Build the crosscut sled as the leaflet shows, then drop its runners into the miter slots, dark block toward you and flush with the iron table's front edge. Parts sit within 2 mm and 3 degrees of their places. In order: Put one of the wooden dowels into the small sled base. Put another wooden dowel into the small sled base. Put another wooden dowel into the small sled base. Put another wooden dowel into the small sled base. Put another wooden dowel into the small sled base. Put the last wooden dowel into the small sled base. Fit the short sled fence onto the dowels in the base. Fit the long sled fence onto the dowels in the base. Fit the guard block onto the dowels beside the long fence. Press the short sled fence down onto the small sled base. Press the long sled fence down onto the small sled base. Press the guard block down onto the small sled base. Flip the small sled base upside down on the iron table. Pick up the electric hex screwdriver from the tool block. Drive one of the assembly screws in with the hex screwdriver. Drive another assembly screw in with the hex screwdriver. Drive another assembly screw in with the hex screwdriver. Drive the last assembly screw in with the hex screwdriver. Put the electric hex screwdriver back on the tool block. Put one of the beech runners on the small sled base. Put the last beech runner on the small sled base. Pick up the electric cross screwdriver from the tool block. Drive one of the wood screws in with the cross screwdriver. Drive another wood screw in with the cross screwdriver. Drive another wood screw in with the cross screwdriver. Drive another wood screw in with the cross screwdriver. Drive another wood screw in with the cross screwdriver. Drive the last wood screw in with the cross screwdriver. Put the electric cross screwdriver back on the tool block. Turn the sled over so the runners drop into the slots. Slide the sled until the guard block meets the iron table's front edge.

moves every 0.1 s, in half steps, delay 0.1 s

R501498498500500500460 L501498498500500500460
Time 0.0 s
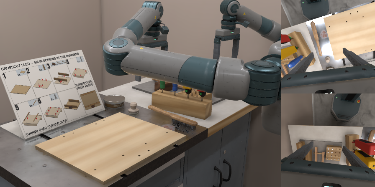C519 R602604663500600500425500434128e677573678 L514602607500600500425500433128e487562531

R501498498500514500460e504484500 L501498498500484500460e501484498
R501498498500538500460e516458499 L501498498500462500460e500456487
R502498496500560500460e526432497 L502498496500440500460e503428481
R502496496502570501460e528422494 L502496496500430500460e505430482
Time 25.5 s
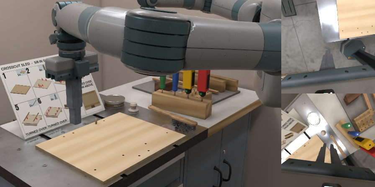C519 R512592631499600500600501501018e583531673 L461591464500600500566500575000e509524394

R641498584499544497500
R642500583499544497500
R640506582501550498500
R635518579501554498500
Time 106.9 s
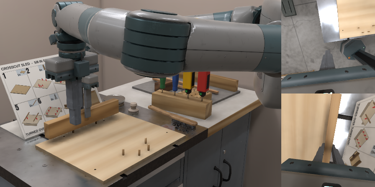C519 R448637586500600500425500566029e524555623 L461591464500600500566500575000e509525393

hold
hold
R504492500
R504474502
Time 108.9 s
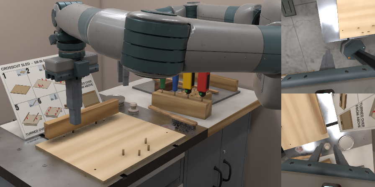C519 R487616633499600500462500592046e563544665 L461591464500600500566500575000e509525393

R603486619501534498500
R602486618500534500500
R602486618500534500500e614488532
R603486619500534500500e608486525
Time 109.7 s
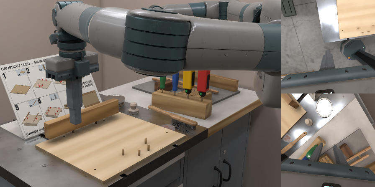C519 R522612676500600500502500600046e605541678 L461591464500600500566500575000e509524394

R602484618500534500500
R604484617500534500500
R604484617501534498500
R604484617503534499500
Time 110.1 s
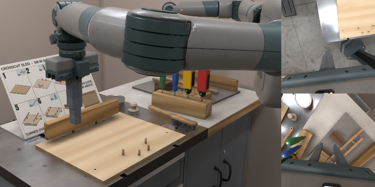C519 R539610697499600499522501597046e621540679 L461591464500600500566500575000e509524394

R602486618503534499500
R602486618503534499500
R602484618501534498500
R602484618503534499500
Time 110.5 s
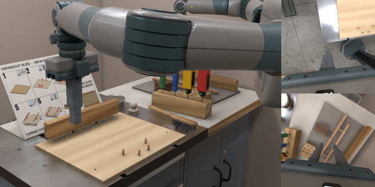C519 R557608718500600499542501591046e631539678 L461591464500600500566500575000e509525394

R602484618503534499500
R603484617503534499500
R602486614503534499500
R586498600503528499500
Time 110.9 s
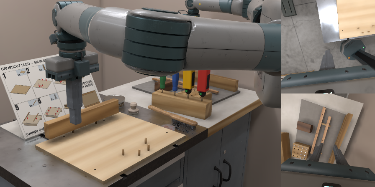C519 R574605739500600499560501580046e634538677 L461591464500600500566500575000e509525394

R568512579503522499500
R539528547
R519534521503506499500
R504526502
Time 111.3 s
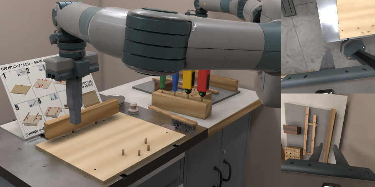C519 R585608752499600499569501572046e628539678 L461591464500600500566500575000e509525394

R501512498
hold
hold
hold
hold
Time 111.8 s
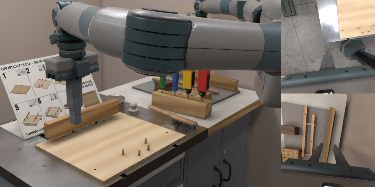C519 R585611752500600500569500572046e628539678 L461591464500600500566500575000e509525394

hold
R501496494
R499496493
hold
R500498496
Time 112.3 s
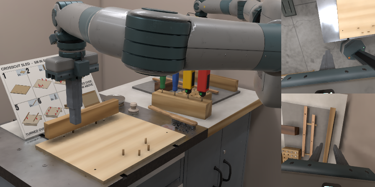C519 R585611752500600500569500572046e628539678 L461591464500600500566500575000e509525394

hold
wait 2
R512524486
R523554476
R534576468
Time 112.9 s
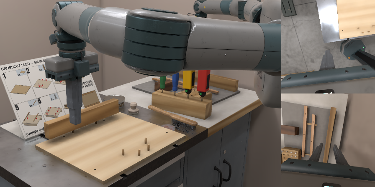C519 R585613751500600500569500572046e629539678 L461591464500600500566500575000e509525394

R535578471
R525574477
R516570486
R506568492
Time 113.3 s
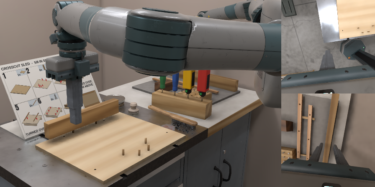C519 R591627746500600500569500572046e636539677 L461591464500600500566500575000e509525394

R503568495
R502568496
R502564496
R501544498
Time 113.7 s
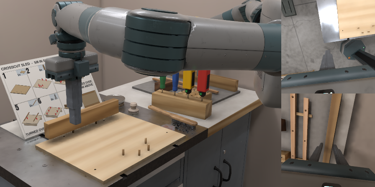C519 R591640746500600500569500572046e632541678 L461591464500600500566500575000e509525394

hold
hold
R504496497
hold
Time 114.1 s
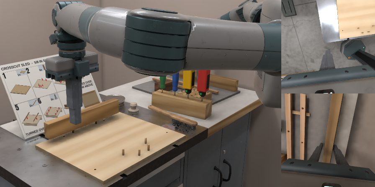C519 R591644746500600500569500572046e630543678 L461591464500600500566500575000e509525394

hold
hold
R501498498500500500460
R501498498500500500460
R502496496500500500463
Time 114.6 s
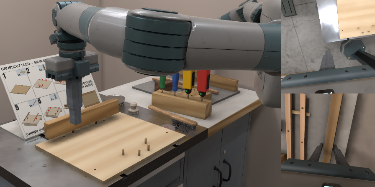C519 R591644746500600500569500572037e630543678 L461591464500600500566500575000e509525394

hold
R502496496
hold
hold
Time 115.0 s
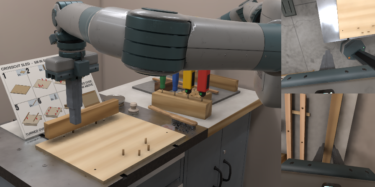C519 R591644746500600500569500572029e630542678 L461591464500600500566500575000e509525394

hold
R502462496
R502426496
R501394498
R500382491
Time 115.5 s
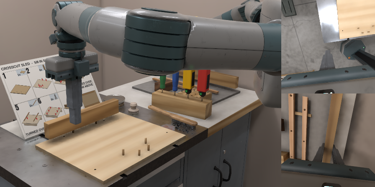C519 R591638746500600500569500572029e632541678 L461591465500600499566500575000e509525394

R487380460502492501500e555478492
R471378425500482500500
R459378399499474502500
R457378389499470502500
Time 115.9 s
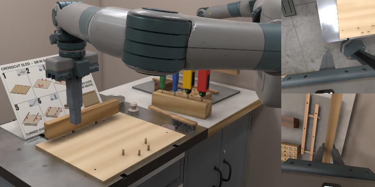C519 R588618739501600500565499576029e642536676 L461591464500600500566500575000e509525393

R456378386499470502500
R455378385499470502500
R453386380497472501500e511496496
R451398375497474501500e503502499
